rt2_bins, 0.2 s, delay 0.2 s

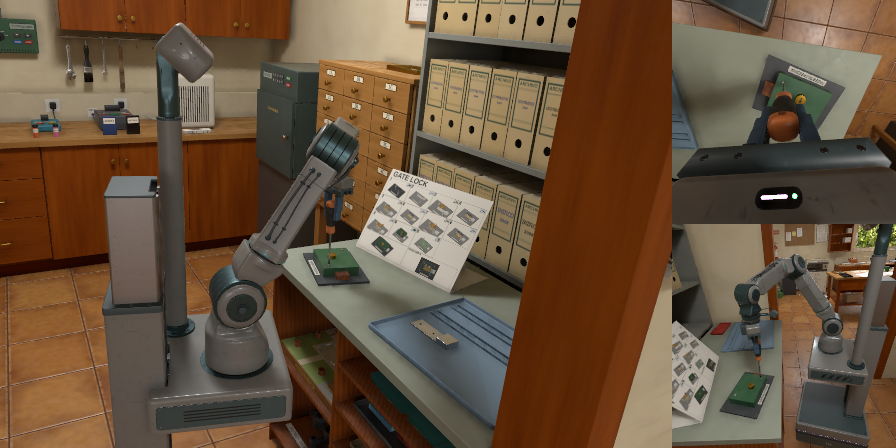R 367 388 206, -1 1 -100, -46 89 1, 32. Base. Camera -32 -1119 750, 25 91 -35, 97 -24 7

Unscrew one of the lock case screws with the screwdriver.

0 128 128 128 128 128 38 204 128 128 128
